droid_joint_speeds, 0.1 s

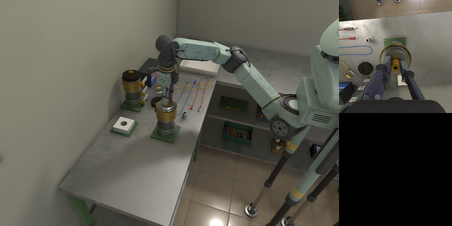R joints 37 114 -74 80 -67 108 54, 745 71 213, 0 0 -100, 7 100 0, 22. Torso joints 617. Base. Camera 491 809 822, 23 -71 -66, -94 -33 3

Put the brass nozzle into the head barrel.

[0.00, 0.00, 0.00, 0.00, 0.00, 0.00, 0.00, 0.64, 0.000, 0.000, 0.000, 0.00]
